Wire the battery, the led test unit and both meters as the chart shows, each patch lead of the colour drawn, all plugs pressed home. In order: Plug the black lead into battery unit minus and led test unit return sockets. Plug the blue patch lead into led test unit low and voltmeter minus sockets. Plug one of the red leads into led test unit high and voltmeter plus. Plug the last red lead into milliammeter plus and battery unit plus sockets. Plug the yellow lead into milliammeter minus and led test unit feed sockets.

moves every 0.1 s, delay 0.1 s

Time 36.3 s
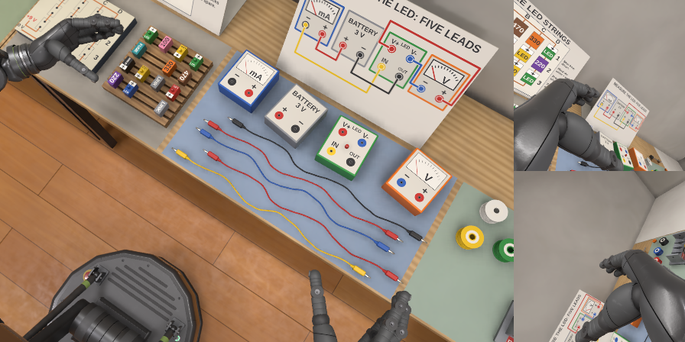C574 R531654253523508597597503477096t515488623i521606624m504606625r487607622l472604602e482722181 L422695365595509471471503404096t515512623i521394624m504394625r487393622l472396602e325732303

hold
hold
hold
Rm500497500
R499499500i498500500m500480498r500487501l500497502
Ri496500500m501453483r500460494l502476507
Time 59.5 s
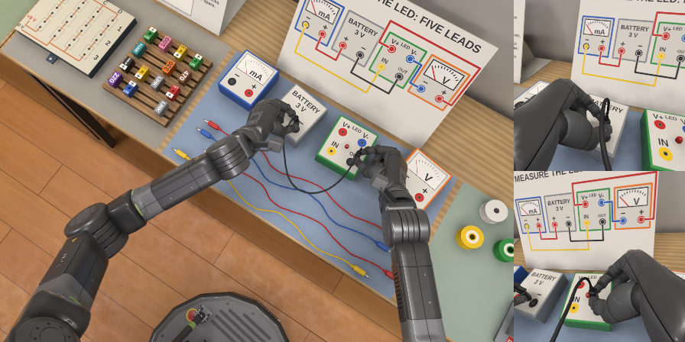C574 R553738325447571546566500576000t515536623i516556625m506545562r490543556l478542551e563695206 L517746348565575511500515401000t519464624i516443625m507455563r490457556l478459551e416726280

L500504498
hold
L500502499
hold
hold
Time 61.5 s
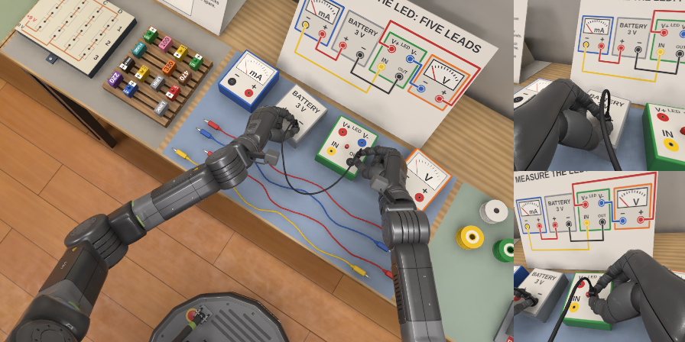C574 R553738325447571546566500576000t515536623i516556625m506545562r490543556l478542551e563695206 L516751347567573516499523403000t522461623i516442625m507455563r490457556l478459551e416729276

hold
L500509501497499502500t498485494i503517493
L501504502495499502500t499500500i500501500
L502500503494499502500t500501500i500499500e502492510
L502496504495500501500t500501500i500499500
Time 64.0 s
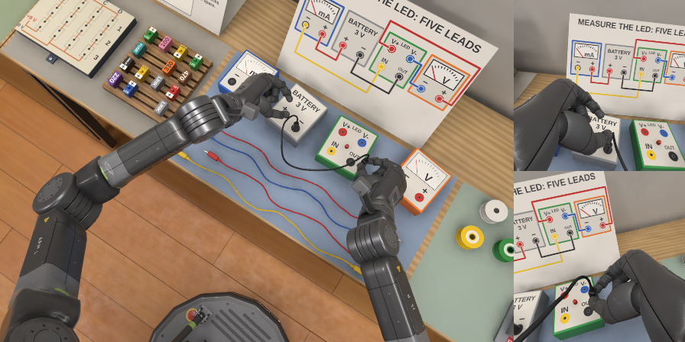C574 R555737319471572563590498544000t515536623i516556625m506545562r490543556l478542551e563702200 L514724351567573486474506404010t516471625i516436626m506456574r490459565l478461559e410709294

R500520498500502500500t505531485i505473486e493510501 L532499518495515499500
R500510498 L527502515496512499500
R500504498 L519504509497508500500
L511502504498505500500
hold
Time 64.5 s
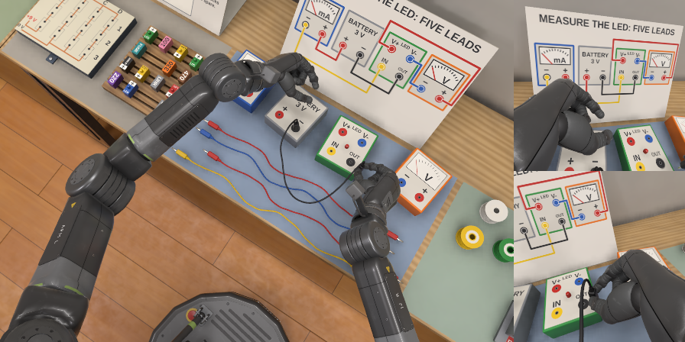C574 R555743319472572563591498542000t515536623i517556625m506545562r490543556l478542551e561705200 L526725358564571469456500410010t516471625i516436626m506456574r490459565l478461559e426704299

hold
hold
L500499499
hold
Rt507531485i505472486
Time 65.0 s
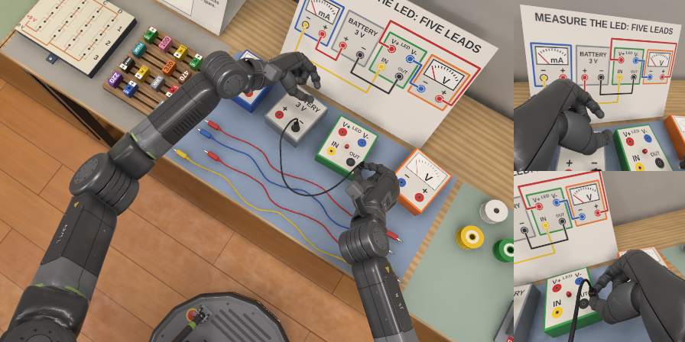C574 R555743319472572563591498542000t515536623i517556625m506545562r490543556l478542551e561705200 L526725358563571469456500410010t516471625i516436626m506456574r490459565l478461559e426704299

hold
hold
hold
hold
hold
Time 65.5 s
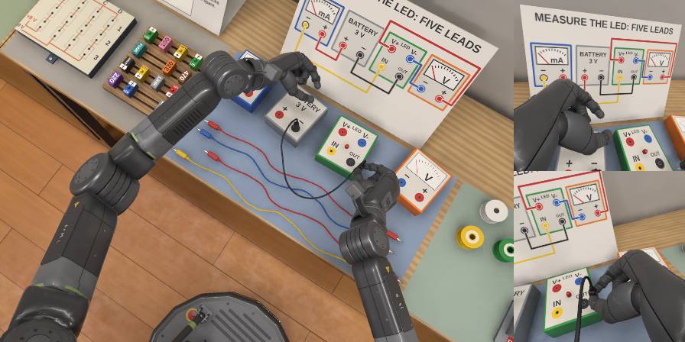C574 R555743319472572563591498542000t516536623i516557625m506545562r490543556l478542551e561705200 L526725358563571469456500410010t516471625i516436626m506456574r490459565l478461559e426704299

hold
hold
hold
R498499502
R496500506501500500500
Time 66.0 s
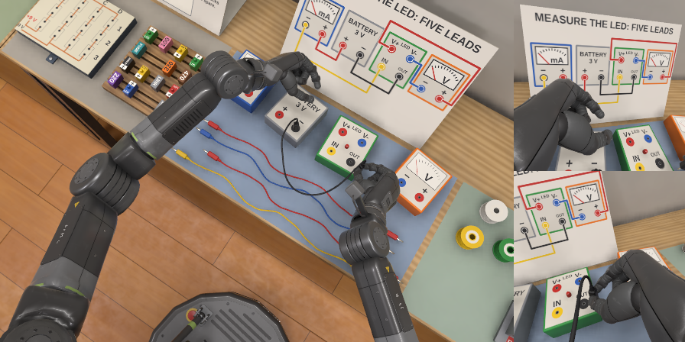C574 R555743319472572563591498542000t516536623i516557625m506545562r490543556l478542551e561705200 L526725358563571469456500410010t516471625i516436626m506456574r490459565l478461559e426704299

R494500511502500499500
R493501513503500499500
R494502511
R495503508502500500500
R498503504
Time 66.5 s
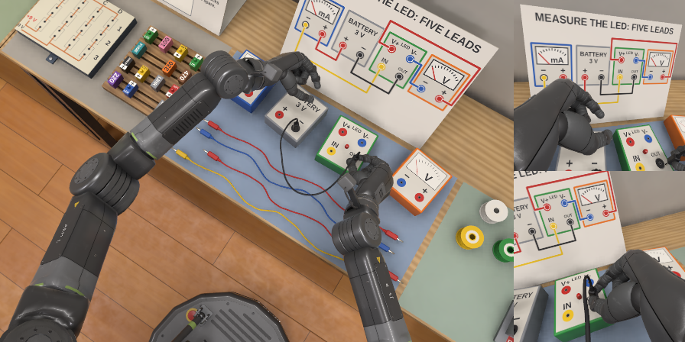C574 R552744325472570566590496542000t516536623i516557625m506545562r490543556l478542551e556706205 L526725358563571469456500410010t516471625i516436626m506456574r490459565l478461559e426704299

R499503501
hold
hold
hold
R500500498501500498500
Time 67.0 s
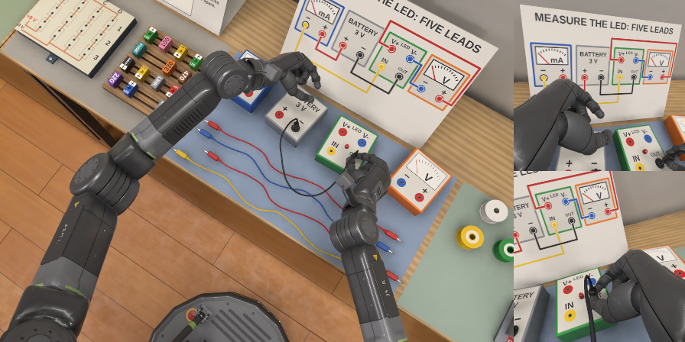C574 R552745326472570566591496542000t516536623i516557625m506545562r490543556l478542551e555706205 L526725358563571469456500410010t516471625i516436626m506456574r490459565l478461559e426704299

R500500498501500497500
R500502498
R500502499501500499500
R501504499
R501504498
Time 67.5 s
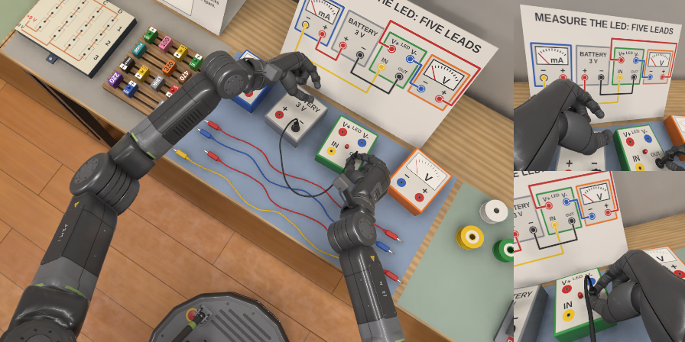C574 R552747326474570567590493542000t516536623i516557625m506545562r490543556l478542551e554707205 L526725358563571469456500410010t516471625i516436626m506456574r490459565l478461559e426704299

R501504498
R500503499
R499502499
hold
Rt504530485i506471485
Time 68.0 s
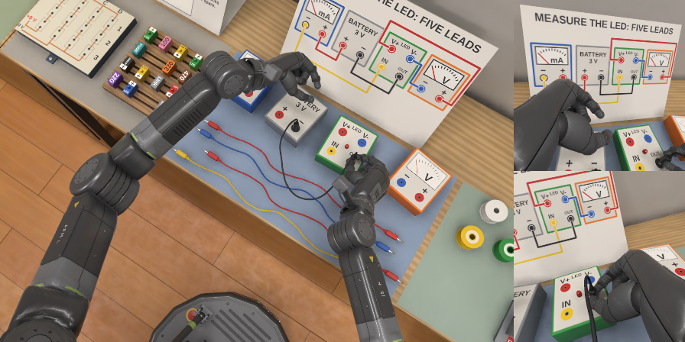C574 R552748326475570567590492542000t516537623i516557625m506545562r490543556l478542551e554708205 L526725358563571469456500410010t516471625i516436626m506456574r490459565l478461559e426704299

hold
hold
hold
hold
R500503498
R500505498
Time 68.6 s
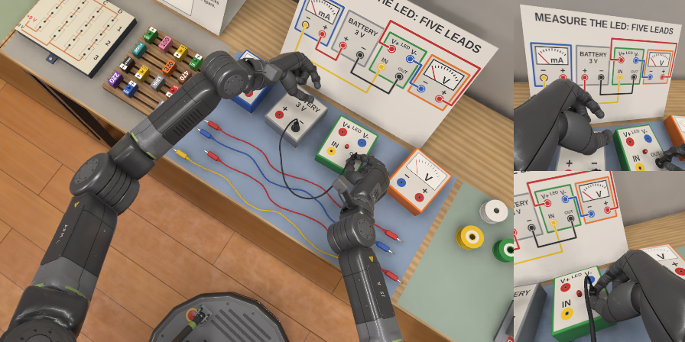C574 R552748326474570567590492542000t516537623i516557625m506545562r490543556l478542551e554708205 L526725358563571469456500410010t516471625i516436626m506456574r490459565l478461559e426704299

R500508498500500499500
R500508498500500498500e497501501
R500510497501500498500e497502501
R500512497501500498500
R500513497500500498500
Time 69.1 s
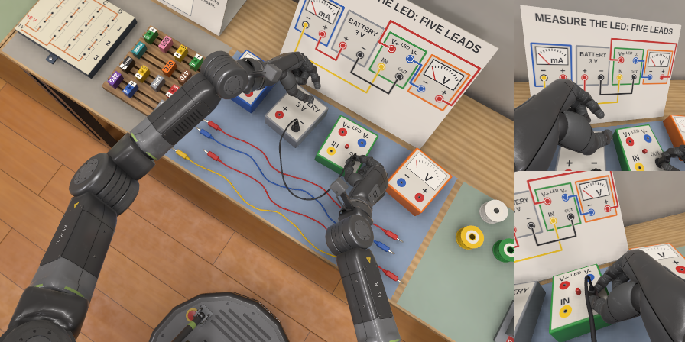C574 R552751325476569568590489542000t516537623i516557625m506545562r490543556l478542551e553709205 L526725358563571469456500410010t516471625i516436626m506456574r490459565l478461559e426703299

R500511497500501498500
R500512497499501498500
R501513497
R501513498499500499500t501528486i506470484
R501513498t500527487i506469483
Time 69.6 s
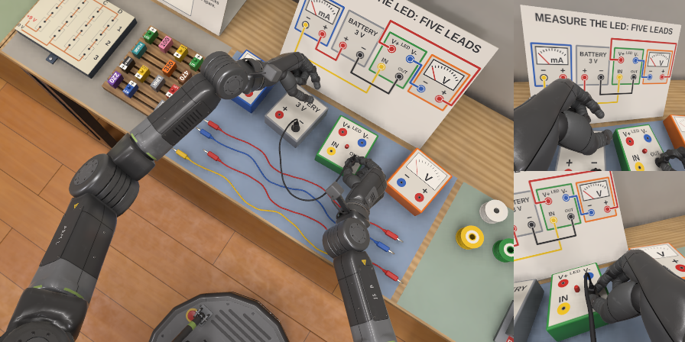C574 R552752325478569569590486542000t519538623i516558625m506545562r490543556l478542551e552710205 L526725358564571469456500410010t516471625i516436626m506456574r490459565l478461559e427703299

R501513498
hold
hold
R501508499497501502500t500514495i503483493
R502504500497501503500t500499500i500499500
R502500501497501504500i499500500
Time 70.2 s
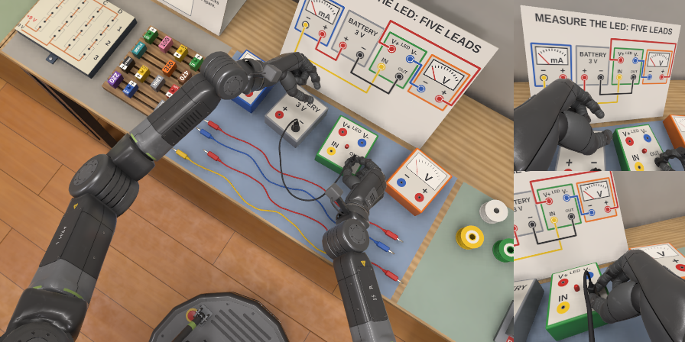C574 R552752325477569569590487542000t520538623i518559626m506545562r490543556l478542551e552710205 L526725358564571469456500410010t516471625i516436626m506456574r490459565l478461559e427704299

R501496501497500504500t499499500i499501500
R501493501498500503500t499499500i499502500
R501493499t500499500i499503500
Rt501498499i500503499
Ri500502500
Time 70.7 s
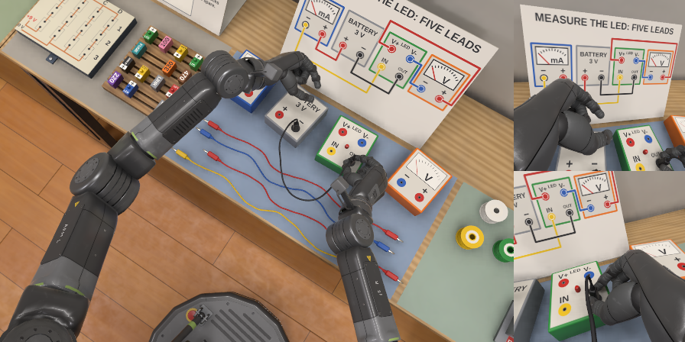C574 R552751326474570567590493542005t519533623i516562626m506545562r490543556l478542551e553709205 L526725358563571469456500410010t516471625i516436626m506456574r490459565l478461559e426704299

hold
Rt499499500i500501500m500500502r500499502l500499501
Rt497498502i499501500m500497504r500500504l501497503
R500498498m500498508r500499504l501498505 L499499498501499499500
R500496496t497498501m500499505r500497504 L496500497503499499500
R502491492m500500503r500498504l500500502 L491502496507497498500
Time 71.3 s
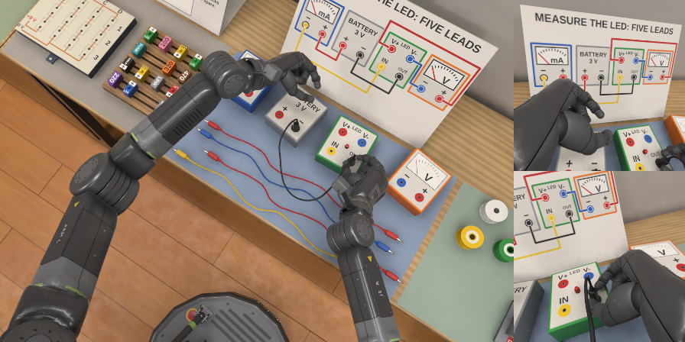C574 R552751326475570567590493542008t517530624i515565626m506543568r490542560l479539555e553708205 L526725358564571470457501410010t516471625i516436626m506456574r490459565l478461559e425704299

R504484486m500500502r500499505l500500502 L485504494511495497500
R506478481501500499500m500500502 L480505493514494496500
R507474477501501497500m500500502l500500502e521495481 L477505492517493496500
R507478476502501493500m500500502e518497481 L477506491519493497500
R506485477503502488500m500500502l501500502e512501483 L477507490519493498500
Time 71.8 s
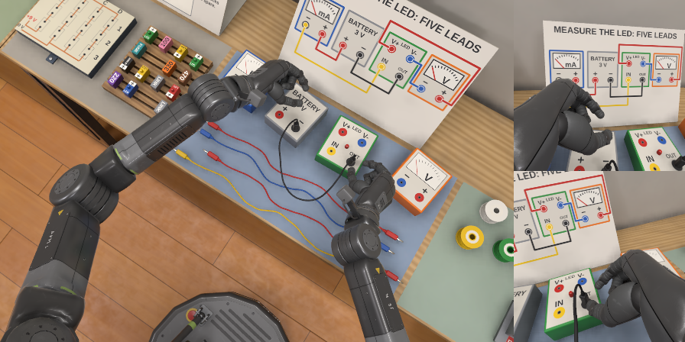C574 R555742318477570568591490541009t516529624i515565626m506543571r490540566l478539558e562707197 L517728357569572492466523409010t516471625i516436626m506456574r490459565l478461559e410712293

R504494480503503484500 L477507491519493500500
R503498482502504482500m500501502 L477507491519493502500
R502501483501504481500 L478507492519492504500
R503501483500504480500 L478507492519492505500
R502502484499504480500 L478507492518492507500
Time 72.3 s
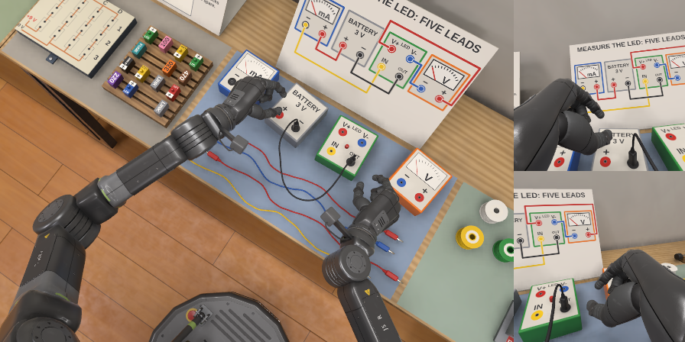C574 R557740309501571571586463536009t516529624i515565626m506543574r490540566l479539559e562711191 L506732354566571523475550417010t516471625i516436626m506456574r490459565l478461559e403725278

R502501484497504480500 L477508492517492509500
R502502484495504481500e500501500 L478507493516492511500
R502502484494504481500e501499501 L478507493516492513500
R503501485492504482500 L479506493515492514500
R503502485490504483500 L479507492513492515500
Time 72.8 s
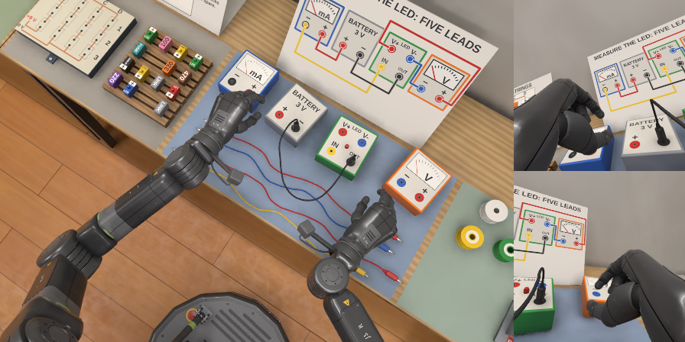C574 R560742301529570565572439534010t516529624i515565626m506543574r490540566l479539559e562712191 L494736352549571551474567430010t516471625i516436626m506456574r490459565l478461559e402734264

R503501485489504484500 L480507493511492515500
R502502485488503484500 L480507493510493516500
R503501486487503485500 L480507493508493518500
R503502486485504486500e501494505 L479507494506492519500
R504502486484504488500e502493506 L480507494505492519500
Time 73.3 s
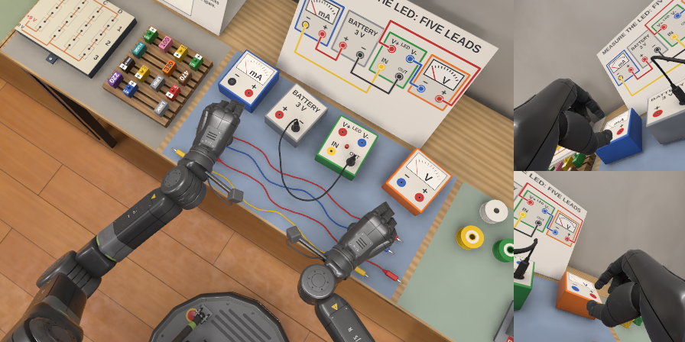C574 R562743294552571548556429544010t516529624i515565626m506543574r490540566l479539559e562711192 L483740349522571567463569438010t516471625i516436626m506456574r490459565l478461559e400737256

R504502485483504489500e502493506 L480507495503492519500
R504502485483504491500 L480507494501492519500
R504501486482504492500 L480506495500492519500
R504502486481504494500 L480507495498493518500
R504502486481504495500 L483506496497494517500
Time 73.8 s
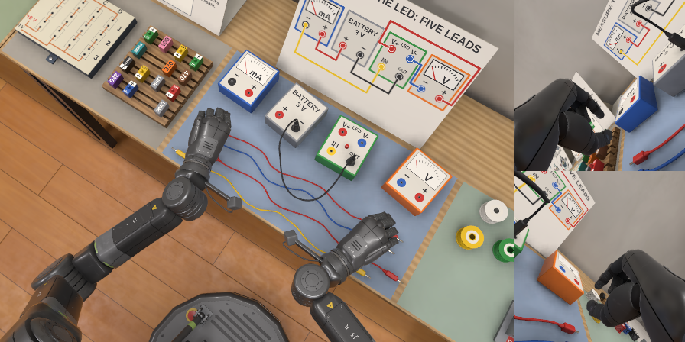C574 R565744286566571523547436560010t516529624i515565626m506543574r490540566l479539559e563708195 L472744347489571570451558434010t516471625i516436626m506456574r490459565l478461559e398736256

R504502487481504496500 L486504497497495514500
R504502488483503498500 L490502498497496510500
R504502491486503499500 L494501498498497505500
R503501493490502500500
Re501495504
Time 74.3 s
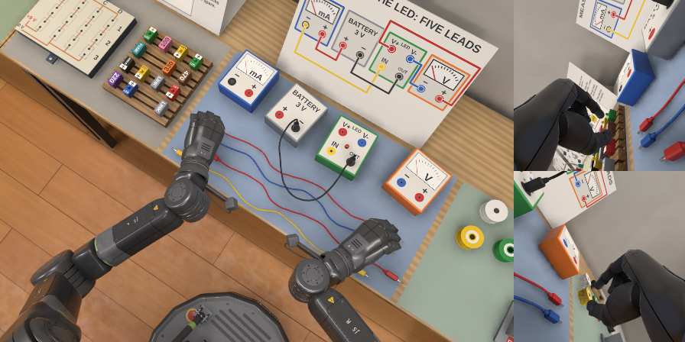C574 R566746280571571500548452574010t516529624i515565626m506543574r490540566l479539559e563706197 L465746346472571565447545428010t516471625i516436626m506456574r490459565l478461559e399736258

R501499497
hold
hold
R500500499500500500500
R500500499499500500500 L501499499500500501500
R500501500497500500500 L501501499499500502500
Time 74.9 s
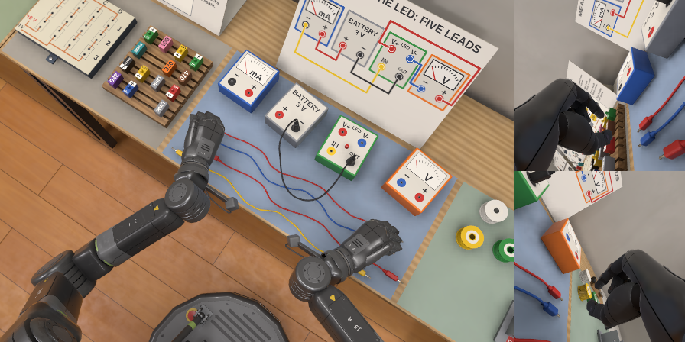C574 R567746280571571497549455575010t516529624i515565626m506543574r490540566l479539559e563705197 L465746346472571565447545428010t516471625i516436626m506456574r490459565l478461559e399736258

R501503500495501501500 L501503499498499505500
R501507501491501502500 L502507500495498509500
R501511501486501503500 L503510501493497512500
R500514502483501504500 L503514501490497514500
R501516502482502505500 L503516501489497515500
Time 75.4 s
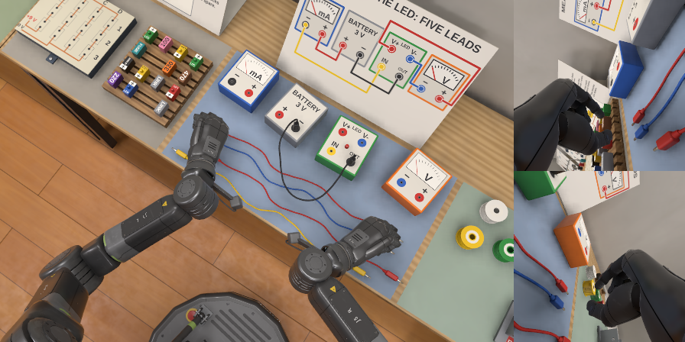C574 R567750280568571483551471581010t516529624i515565626m506543574r490540566l479539559e560705201 L466750346459571557444530423010t516471625i516436626m506456574r490459565l478461559e404736261

R501516502482502507500 L503516501487497515500
R501517501483502507500 L503516501487497514500
R501519501487501507500 L503518500489497510500e518497511
R501522500490501505500 L502521500492498507500
R501521499495501503500 L501521500495499504500
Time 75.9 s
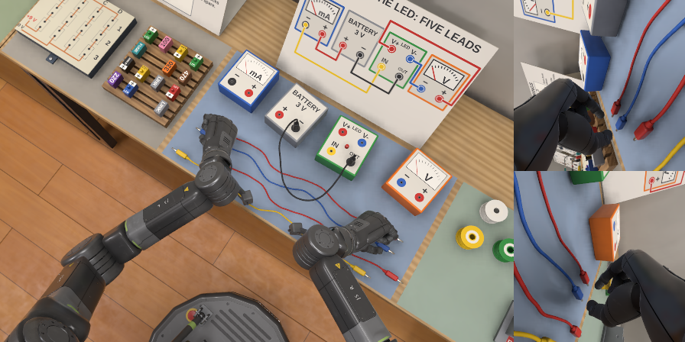C574 R567760280560571463555498583010t516529624i515565626m506543574r490540566l479539559e554706207 L466760346442571541444503417010t516471625i516436626m506456574r490459566l478461559e414735267

R500518499498500502500 L500518499
R500512499 L500511498
R500506499 L500506498
Li499499500
hold
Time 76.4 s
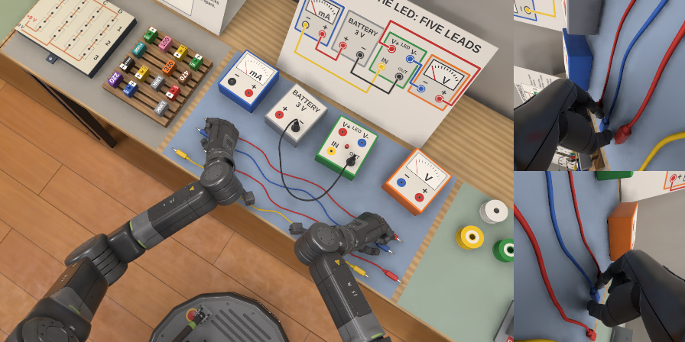C574 R567765280559571461555500583009t515530624i515565626m506543574r490540566l479539559e552708207 L466765346441571540444501417010t515471625i515437625m506456574r490459566l478461559e415735266

Rt500500501
hold
hold
R501499499t501503500i501496500 L499498501t500496500i500503500
R501498500t501506500i501494500 L499497502t501494500i501505500
Ri501493500 L499497502t501494500i501505500
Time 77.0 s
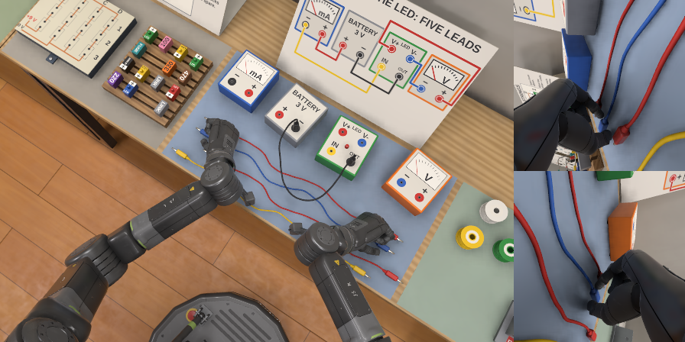C574 R567765280559571461555500584007t515531625i515563626m506544574r490540566l479539559e552707207 L466765347441571539444500417007t514469625i515437626m506456574r490459566l478461559e415735266

Rt500505500i501493500 Lt500494500i500505500
Rt500506500i501493500 Lt500495500i500505500
Rt500508498i501491497 Lt501494498i501506498
Rt502519492i504480491m500500497r500500497l500500498 Lt502482492i503519492m500500498r500500498l501500498
R501499499t502521491i504479490 Lt504470486i506529485m500500497r500500497
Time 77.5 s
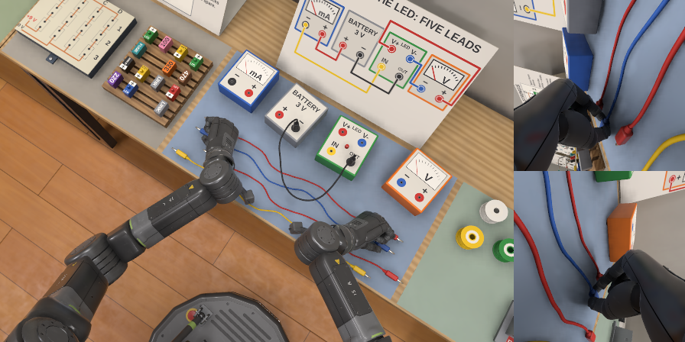C574 R567765281559571461555500584000t515535625i516558627m506544574r490540566l479539559e552707207 L466765347441571539444500417000t515464625i516442626m506456574r490459565l478461559e415735266

R500499499500500500500t502517493i502482492m500500497r500500497l501500497 Lt504467484i506530484m500500497l501500497
R498500499t504521491i500478489m500500497r500500497 L500497499i506531483m500500497r500500497
R499497499t507524490i501475488m500500497r500500497l501501498 L500494499m500500497r500500497l500500498
R499489497501500499500t506518494i502483493m500500497r500500497l500500498e506494499 L499489497m500500497r500500497l500500498
R497484494503499498500t506515495i501485494m500500497r500500497l500500498 L497484494502501499500m500500497r500500497l500499498
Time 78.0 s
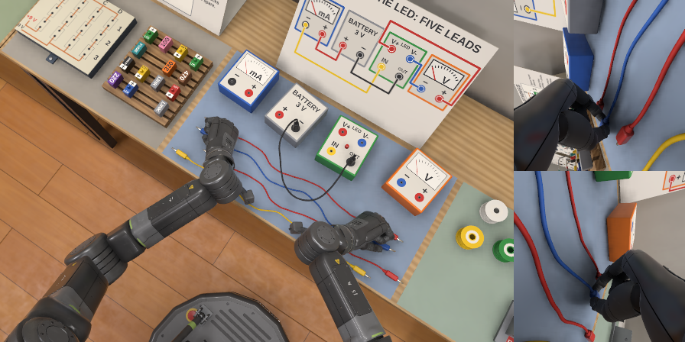C574 R567764281559571461555500583000t513536624i517557626m506544569r490540561l479540555e552707207 L466764347441571539444500417000t514463624i517443625m506456569r490459561l479461555e414735267

R493481489506498497500m500500497l500500498 L494481488505502496500
R488481484510497495500m500500497r500501497l500501498 L491480481507504494500t506468484m500500497r500499497l500499498
R483481478514497494500 L488480475509505492500
R481482476516497494500t503519493i503482493m500501498l500501499 L486481472510506490500m500500497l500499498
R482480478518496494500t503523491i504479491m500501498r499501499l500501499 L487480474510507488500t507469485m500499498r499499499
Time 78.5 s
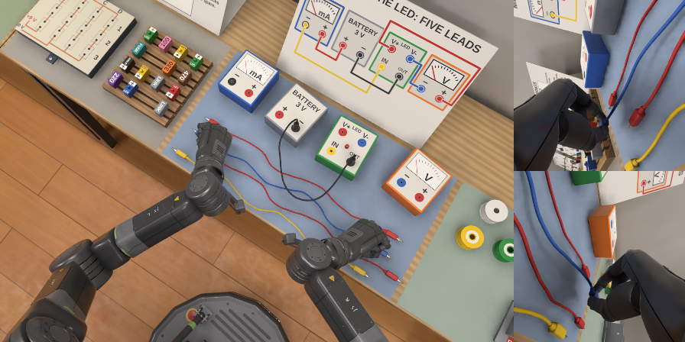C574 R562756275565571475551483584000t517536624i516557625m507544565r490541557l479540552e560707199 L462756340450571550440514421000t513463624i517443625m506456565r490459557l478459552e401736260

R485477482519496495500t503526489i505476489e513500482 L491477479509507487500
R488473487519496497500t503528487i505473487r500502499l500501499e513497485 L496472485509507487500
R493469494519496499500t503531485i506470485e512494488 L500469490508507486500
R495467498519496500500t504532484i507469483e512495488 L502466492506507485500
R496466499520496502500i506468483e511494489 L502464495505507485500
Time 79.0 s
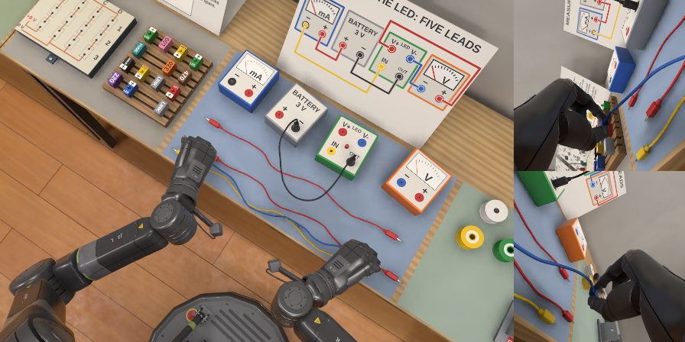C574 R556743269570571503544454577000t516537624i516557626m507545563r490543556l478542551e566706191 L461743332474571565437539432000t514463624i517443625m506455563r490458556l478458551e386733253

R497466500519496503500t503525489i505475488 L504465496503507485500
R500465502519495505500t501517494i503482493m500501499r499501499l500500499 L506466497502507484500e486490503
R504468505518495506500t501514495i503485494 L512469498501507483500t508468484r500499499e491493504
R508473507518496508500 L517473500500507483500
R513480512517496509500m500499500l500500501 L525480502498508483500
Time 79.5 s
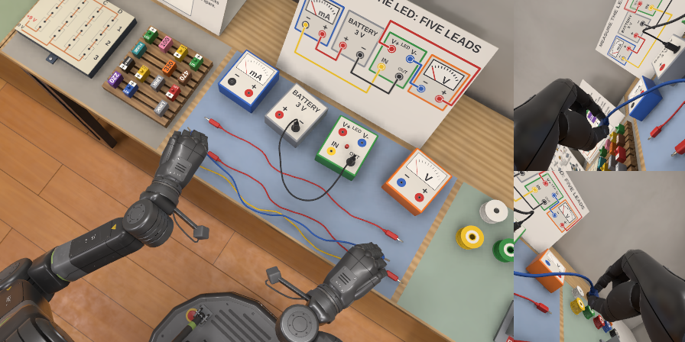C574 R555727272563571531543435563001t516536624i516558626m507546562r490544555l478542550e572703185 L465727331502572570443558442000t514463624i517443625m506455563r490458556l478458551e381729254

R517488516516496511500 L531487503497508482500
R521494520514496512500e507496487 L536493504495508482500
R522498522513496512500t502517494i502483493r500500501l501500500e507496489 L538498504493508482500
R523499523513495513500t502520492i503479491e505497491 L538498505491509483500
R523500523512495514500t503523490i504476489e504499492 L539500505490509484500
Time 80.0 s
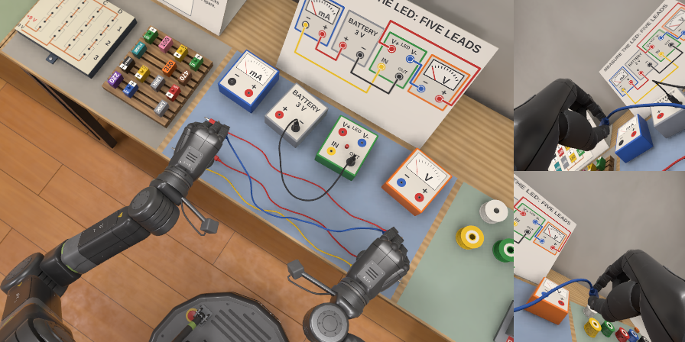C574 R563722282546571553552430549000t516536624i516558626m507545562r490544556l478542551e575702179 L482723333532572562455569443000t515463624i517443625m506455563r490457556l478458551e390732258

R523499523511496515500t503526489i505474488e503498494 L539498506489509485500
R522499523509496516500t503529486i506471485e502497497 L540499506487508486500
R523499523508496517500t504532484i507468483e502496499 L539499506486508488500
R523499523507495517500e502496502 L539499505485508489500
R523499523505495517500e502494505 L539498506484509491500
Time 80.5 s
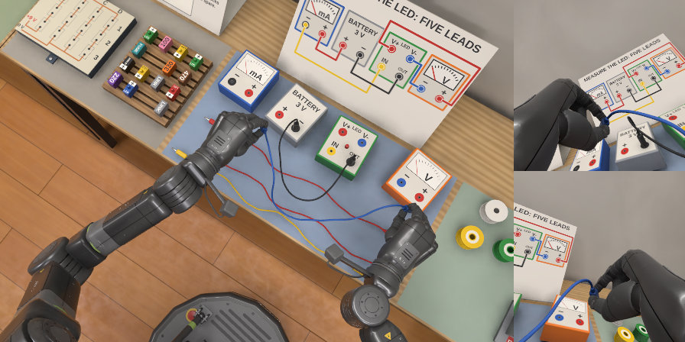C574 R573723294523571567567439542000t516537624i516557625m507545562r490544556l478542551e576700178 L502723335557572540463566435000t515463624i517443625m506455563r490457556l478458551e402732267

R522499523504496518500e501493508 L540498506483509492500
R522498524502496518500e501490512 L539498506482508494500
R522499524501496518500e501487515 L539499506482508496500
R522498524499496518500e501482518 L540499506482508498500
R522498524498496518500e500477522 L541498506481508499500
